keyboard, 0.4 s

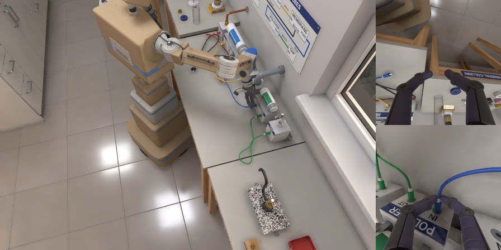R 296 1278 905, 21 92 -34, -28 39 88, 2, tips 0 -9 145, 0 10 146. L -281 1202 1580, 26 95 19, -48 -4 88, 24, tips 0 21 146, 0 -19 146. Base. Camera 1328, -5 85 52, 100 6 0

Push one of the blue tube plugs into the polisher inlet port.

R> a9 f1 s5 x2 L> d2 B 0 0 0.1
